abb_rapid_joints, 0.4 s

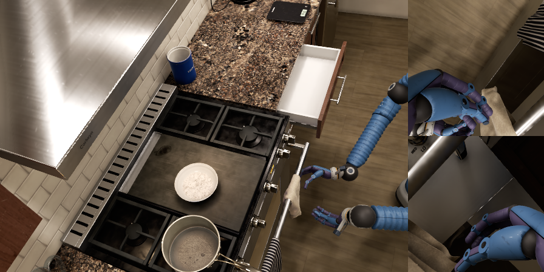R joints 27 19 -44 66 109 53 20, 892 -228 614, 97 26 0, 26 -97 0, 31, tips 15 19 144, 23 65 142, 6 65 142, -10 65 137. L joints 52 11 -37 61 58 -71 147, 970 -4 789, 48 -83 -29, 21 -21 95, 0, tips 14 -42 142, 25 -46 144, 4 -49 145, -10 -46 138. Torso joints 367. Camera 1418 564 2310, -9 -61 -79, -92 36 -17
T_ROB_R: MoveAbsJ [27.1,18.8,-44.5,65.5,109.4,52.7,19.6], vmax, fine, tool0;
T_ROB_R: g_MoveTo 31.2;
T_ROB_R: Set_thumb [14.6,18.5,144.4];
T_ROB_R: Set_index [23.4,64.9,141.9];
T_ROB_R: Set_middle [6.3,64.6,141.9];
T_ROB_R: Set_ring [-10.4,65.1,137.4];
T_ROB_L: MoveAbsJ [52.1,11.3,-36.7,61.5,57.8,-71.4,146.5], vmax, fine, tool0;
T_ROB_L: g_MoveTo 0.0;
T_ROB_L: Set_thumb [13.8,-41.9,142.3];
T_ROB_L: Set_index [25.3,-46.5,143.5];
T_ROB_L: Set_middle [3.8,-48.6,144.5];
T_ROB_L: Set_ring [-10.3,-45.8,137.6];
Set_torso [366.7];

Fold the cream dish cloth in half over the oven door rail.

T_ROB_R: MoveAbsJ [30.9,10.8,-43.0,55.8,107.5,58.6,19.7], vmax, fine, tool0;
T_ROB_R: g_MoveTo 20.1;
T_ROB_R: Set_thumb [14.7,24.7,144.4];
T_ROB_R: Set_index [22.4,60.7,141.9];
T_ROB_R: Set_middle [5.3,61.3,141.9];
T_ROB_R: Set_ring [-10.4,58.8,137.4];
T_ROB_L: Set_thumb [12.8,-36.5,141.4];
T_ROB_L: Set_index [25.1,-46.3,143.4];
T_ROB_L: Set_middle [3.9,-47.5,144.1];
T_ROB_L: Set_ring [-10.3,-45.9,137.6];
